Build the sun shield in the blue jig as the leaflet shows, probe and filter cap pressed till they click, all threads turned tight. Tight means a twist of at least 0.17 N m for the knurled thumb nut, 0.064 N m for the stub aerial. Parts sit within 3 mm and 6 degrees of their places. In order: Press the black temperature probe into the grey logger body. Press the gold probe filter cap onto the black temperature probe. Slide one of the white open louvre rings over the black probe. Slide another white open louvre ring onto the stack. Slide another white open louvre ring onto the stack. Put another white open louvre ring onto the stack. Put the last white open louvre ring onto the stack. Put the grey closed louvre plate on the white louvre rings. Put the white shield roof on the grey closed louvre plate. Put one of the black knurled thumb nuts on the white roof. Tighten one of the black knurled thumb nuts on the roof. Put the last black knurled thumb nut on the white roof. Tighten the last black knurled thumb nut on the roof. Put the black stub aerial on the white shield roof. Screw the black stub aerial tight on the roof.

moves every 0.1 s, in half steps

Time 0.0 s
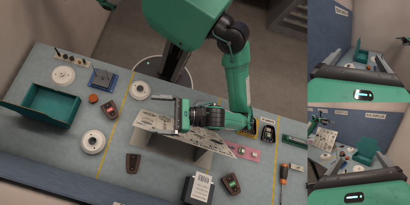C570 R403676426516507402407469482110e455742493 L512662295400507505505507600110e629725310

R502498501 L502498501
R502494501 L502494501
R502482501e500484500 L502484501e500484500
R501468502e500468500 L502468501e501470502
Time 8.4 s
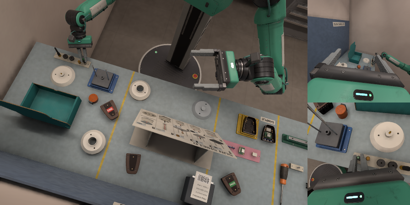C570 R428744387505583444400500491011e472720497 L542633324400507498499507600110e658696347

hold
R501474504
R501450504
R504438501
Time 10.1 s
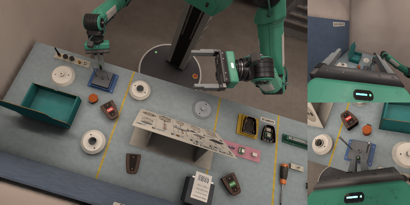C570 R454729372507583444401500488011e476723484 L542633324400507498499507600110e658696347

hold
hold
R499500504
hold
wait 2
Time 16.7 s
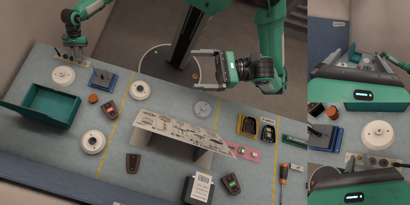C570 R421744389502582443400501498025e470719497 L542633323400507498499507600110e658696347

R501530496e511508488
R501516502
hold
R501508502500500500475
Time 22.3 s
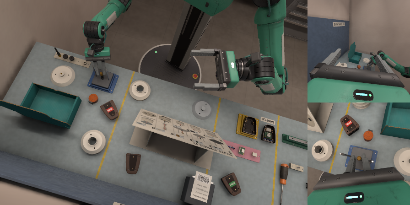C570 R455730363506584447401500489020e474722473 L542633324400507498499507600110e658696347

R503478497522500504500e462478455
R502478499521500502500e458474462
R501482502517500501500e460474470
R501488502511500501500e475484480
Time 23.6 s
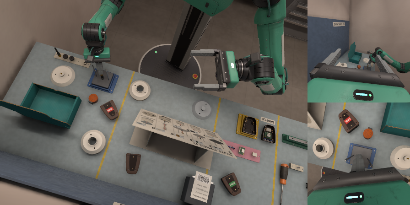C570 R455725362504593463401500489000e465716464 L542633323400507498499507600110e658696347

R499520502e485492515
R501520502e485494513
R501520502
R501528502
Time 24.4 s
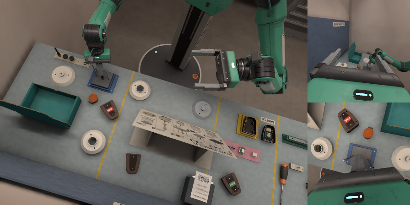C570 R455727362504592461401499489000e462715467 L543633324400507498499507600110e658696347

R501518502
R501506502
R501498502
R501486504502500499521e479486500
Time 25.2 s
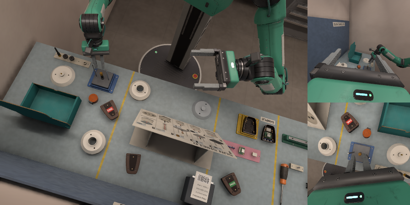C570 R455714366504592462401500490031e452708468 L542633324400507498499507600110e658696347

R496444466491504498500e470468467
R496472420487506500500e499486438
R497492390483508499500e521500421
R497498382483508499500e527500419
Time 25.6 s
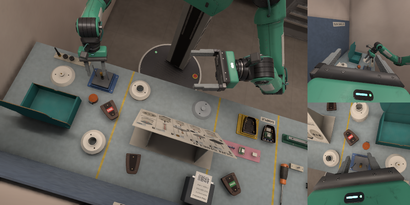C570 R454708352503589455400500493054e450704458 L542633323400507498499507600110e658696347

R495506383481508499500e530498423
R495514383481508499500e533498428
R494526387481510499500e536498431
R494534387482510501500e539498434
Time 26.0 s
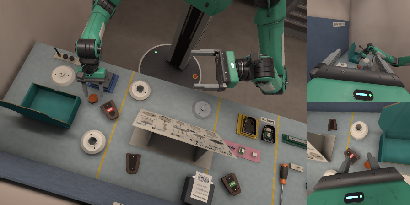C570 R452712324500582443400501500054e456704443 L542633324400507498499507600110e658696347

R495542391482508501500
R497550395482508501500
R494552400484508501500
R494550408484508503500
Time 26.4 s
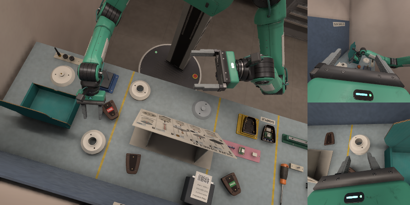C570 R451721305497576435400501505054e464702430 L542633323400507498499507600110e658696347

R495538426486506502500
R498530449490504501500
R499514475494504502500
hold
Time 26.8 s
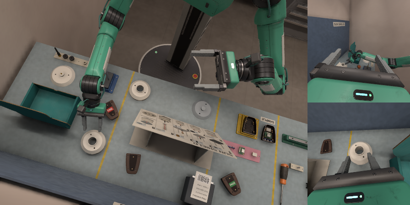C570 R451728292495571430400500508054e469699423 L542633323400507498499507600110e658696347

hold
hold
R499500502
hold
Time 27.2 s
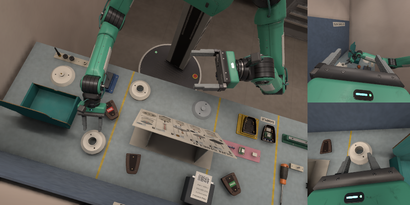C570 R451728292494571430400500508054e469700423 L542633323400507498499507600110e658696347

R497504490
R495516470
R495530454
R496538449499500498500
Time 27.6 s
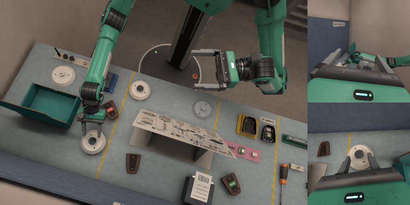C570 R450733285494571430400500508054e471696417 L542633323400507498499507600110e658696347

R497538461
R498534478
R498526492
R500510500
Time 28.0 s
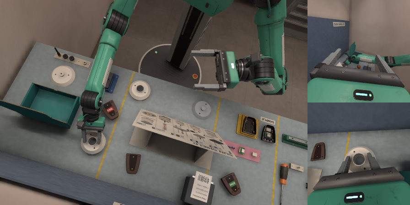C570 R449739280495571430400500508054e474690410 L542633323400507498499507600110e658696347

hold
hold
hold
R501500504502500499460
R501500504502500499460
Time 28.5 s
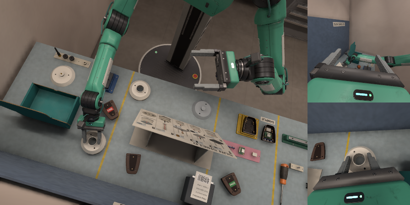C570 R449739280494571430400500508053e474690409 L542633323400507498499507600110e658696347

R501500504500500500460
R499500504500500500490
R499500504500500500490
R499500504500500500490
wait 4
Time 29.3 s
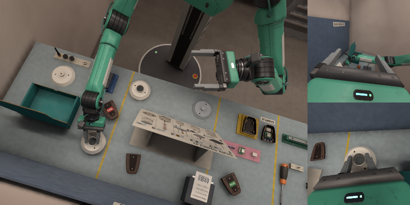C570 R449739280494571430400500508041e475690409 L542633323400507498499507600110e658696347

R501498504500500508500
R501498504503500516500e495494497
R503496503502500522500e489490499
R501494504503500524500e487488498
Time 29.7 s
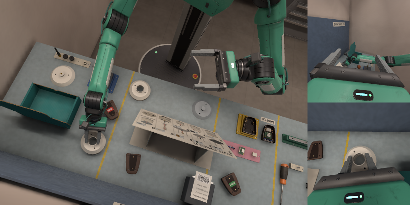C570 R450739280489571431401492508041e473690410 L542633323400507498499507600110e658696347

R501486502502500520500
R499480502502500514500e487488498
R501470502501500502500e482484497
R499470504499500490500e480482497
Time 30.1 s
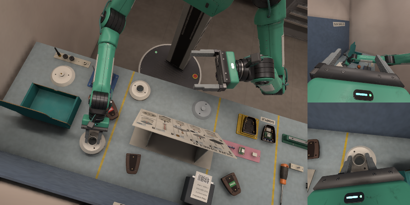C570 R450736280480570432402480508041e470689411 L542633323400507498499507600110e658696346

R499472504497500482500
R499476504498500480500
R502478506498498480500
R503478512498498480500
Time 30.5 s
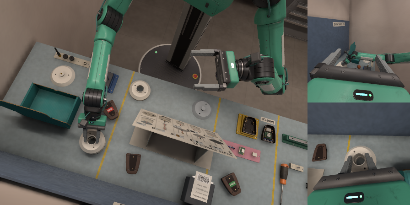C570 R450731280490571431401494508041e467687411 L542633323400507498499507600110e658696347

R516482533498500486500
R533484555
R546488572499500498500
R549488577
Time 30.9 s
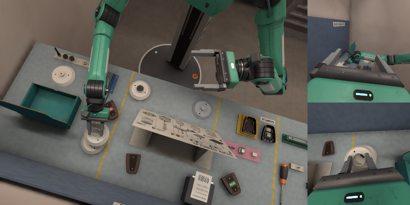C570 R456728290494571430400500509041e462694422 L542633323400507498499507600110e658696347

R542490567
R532492547
R517496524
hold
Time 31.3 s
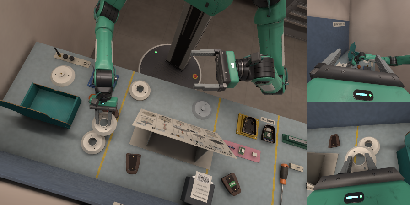C570 R463727300494571430400500508041e461699430 L542633324400507498499507600110e658696347

hold
hold
R501478525500492500500
R501456546500484500500
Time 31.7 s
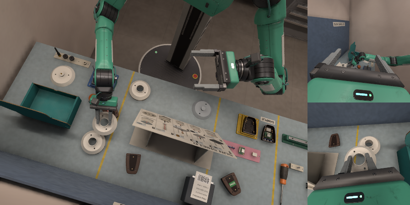C570 R463726301496572430400500506041e459699432 L542633323400507498499507600110e658696347

R498436565500478500500
R501428575500474500500
R501426583500472500500
R502428585500470500500
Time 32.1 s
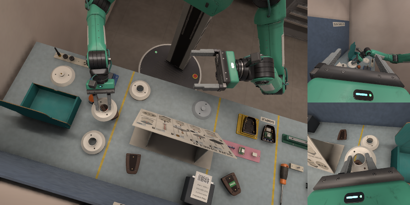C570 R463712315507572431401500490041e448697443 L542633324400507498499507600110e658696347

R503434589500468500500
R503442595500466500500
R502454601500464500500e458478571
R503464605502462499500e463480575
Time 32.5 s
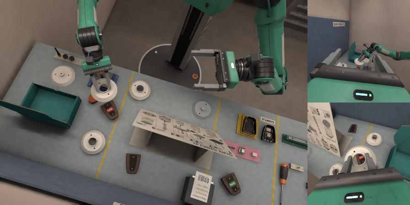C570 R464701334523572434406500467041e438692457 L542633323400507498499507600110e658696347

R504478607502462499500
R502488608500462500500
R502500608500462500500
R502510608500462500500
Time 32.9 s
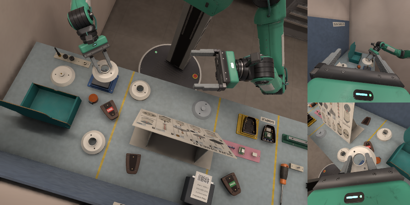C570 R464698356539573443418500443041e432687475 L542633324400507498499507600110e658696347

R503520603500464500500
R501526596500466500500
R501522577500472500500
R502516556502480499500
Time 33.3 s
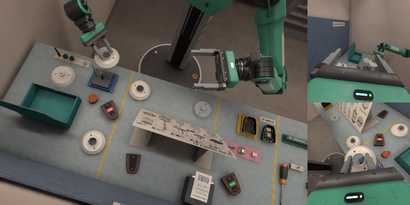C570 R464703373550573453431500427041e430683491 L542633324400507498499507600110e658696347

R502508529
R501504510501496502500
R502500501
R502498501500500500500
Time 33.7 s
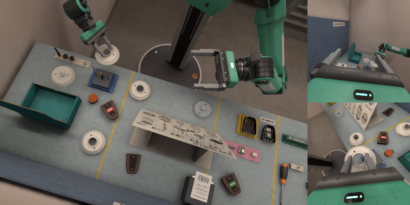C570 R464705379553573457437500423041e430682493 L542633324400507498499507600110e658696347

R499498498
R491500482
R479504462
R470506446
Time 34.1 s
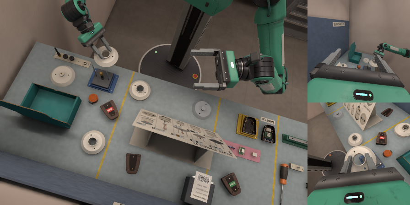C570 R462705375553573457436501423041e430683489 L542633324400507498499507600110e658696347

R466506441
R473504450
R479502464
R491500484
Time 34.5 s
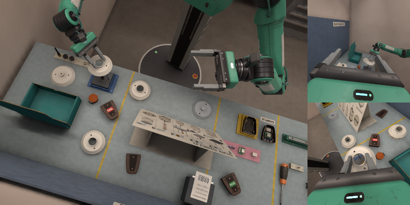C570 R457706365553573457436501423041e430685479 L542633323400507498499507600110e658696347

R497500497
R501506502
R501514502
R501520502
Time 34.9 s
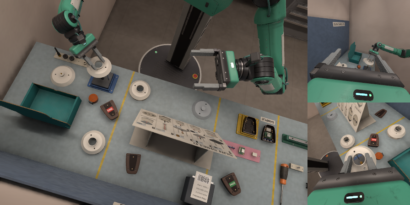C570 R456708363553573457436500423041e431686478 L542633324400507498499507600110e658696347

R501518502
hold
hold
hold
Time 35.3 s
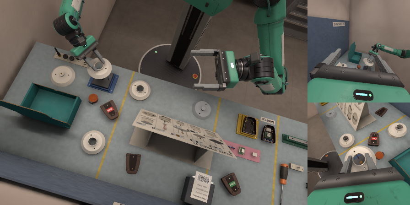C570 R456711363553573457436500423041e431687478 L542633324400507498499507600110e658696347

R501498502
R501502502
R501524502
R502548501
R503564503
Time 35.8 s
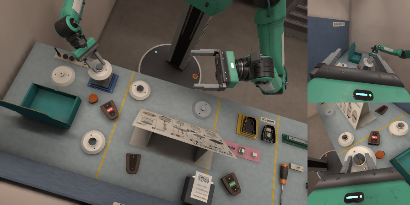C570 R456716363553573457436500423041e432688479 L542633324400507498499507600110e658696347

R501568504
R501570502
R501570502
R501558502e520526498
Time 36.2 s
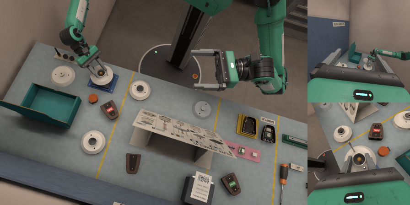C570 R456729363553573457437501423041e436693480 L542633324400507498499507600110e658696347

R501546502498502501500
R501532502
R501524504
R501512502
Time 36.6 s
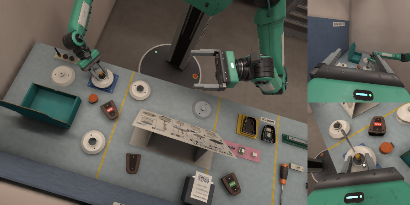C570 R455738364552573456436500423041e439696480 L542633324400507498499507600110e658696347

hold
hold
hold
R501506502502500501510
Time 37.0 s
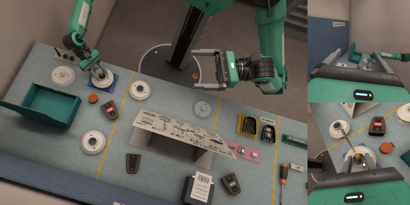C570 R455738364553573456436500423041e439696480 L542633324400507498499507600110e658696347

R501506502502500501509
hold
R503506503500500500500
R503488503
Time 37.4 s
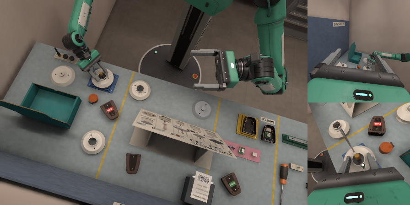C570 R455738363553573456436500423051e438696480 L542633324400507498499507600110e658696347

R503460503
R502426501
R501410504
R501404504
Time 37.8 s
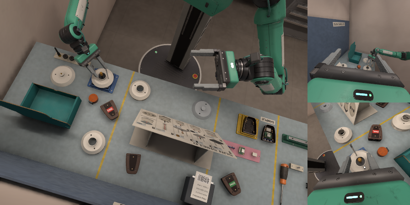C570 R455724364552573456436500423050e435692480 L542633324400507498499507600110e658696347

R501404502500498500500
R500414487500504500504
R500434463500514500500
R498458436499524498500
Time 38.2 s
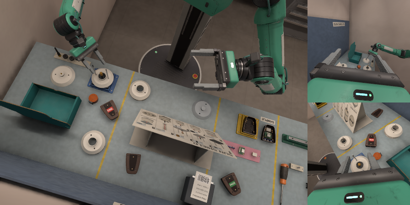C570 R455708359549573453431500428054e431687477 L542633324400507498499507600110e658696347

R496480414499532498500
R494496402500538500500
R495502397500540500500e526518424
R494510400498540501500e532520422
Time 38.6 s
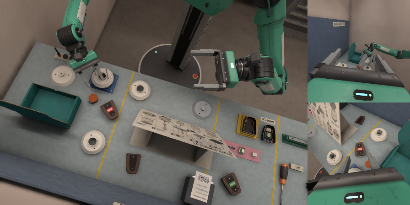C570 R454707341538573443416501445054e435689462 L542633323400507498499507600110e658696347

R494518400498540501500
R494530400498540501500
R493540398498540501500
R492550400498540501500
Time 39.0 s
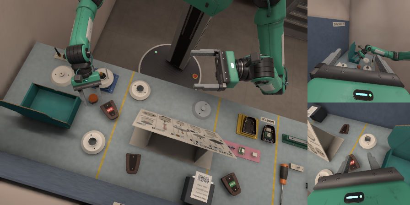C570 R452714316518572433403500474054e442692447 L542633324400507498499507600110e658696347

R491558405498540501500
R492564409498538501500
R493564412500536500500
R495554424500532500500
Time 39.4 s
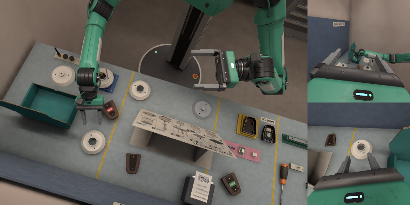C570 R450727297501572430400501499054e454694430 L542633323400507498499507600110e658696347

R496542445499526502500
R497526468499516502500
hold
R498502501500502500500
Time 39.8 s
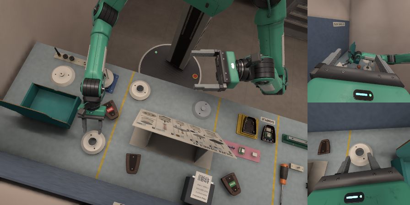C570 R450731291494571430400500509054e461693422 L542633323400507498499507600110e658696347

hold
hold
R497512484
R494528466500502500500
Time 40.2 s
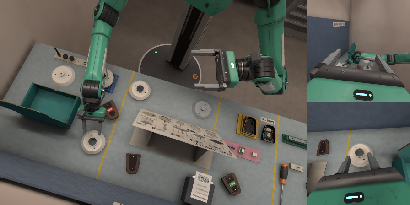C570 R450733288494571430400500509054e462693421 L542633324400507498499507600110e658696347

R494540458
R495542462
R497538476
R499530490
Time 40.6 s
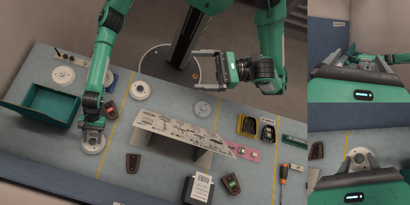C570 R449741281493572431400500510054e469688411 L542633323400507498499507600110e658696347

R500516500
hold
R499502504
hold
R499502504500500500460
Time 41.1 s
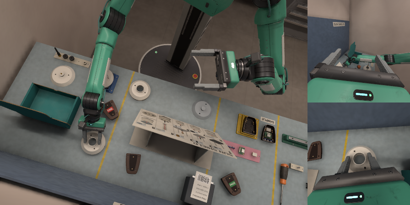C570 R449743281493571430400500510054e470687409 L542633324400507498499507600110e658696347

R499502504500500500460
R499502504502500499460
R499502504502500499490
R499502504500500500490
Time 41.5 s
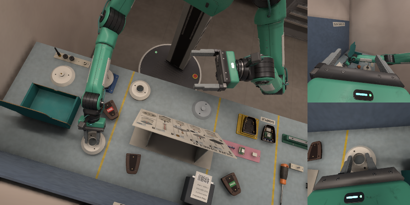C570 R448743280493571430400500510041e470687409 L542633324400507498499507600110e658696347

R502502506500500500490
hold
hold
hold
hold
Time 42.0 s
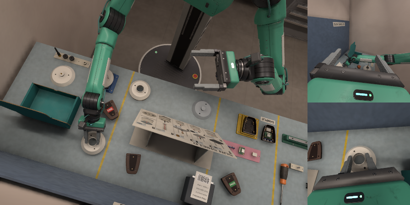C570 R448743280493571430400500510041e470687409 L542633323400507498499507600110e658696347

R501502504502500508500
R502500506503500516500
R504498505504500522500
R501496504503500524500
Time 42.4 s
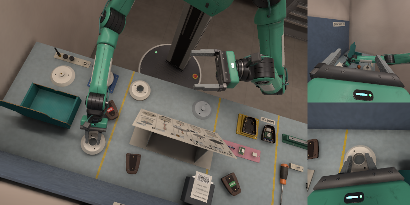C570 R449743280486571431401490510041e470688410 L542633323400507498499507600110e658696347

R501488504502502520500
R501480504502502514500e493490496
R501474504501500502500e486484496
R497474505500500492500
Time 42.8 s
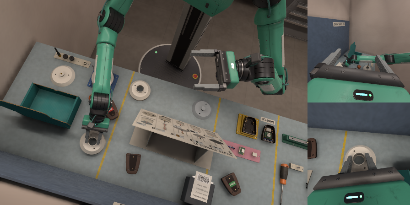C570 R449739281479570432402481510041e469687410 L542633323400507498499507600110e658696347

R499478504499498482500
R499482504498498480500
R502484506498500478500
R509486508496500480500
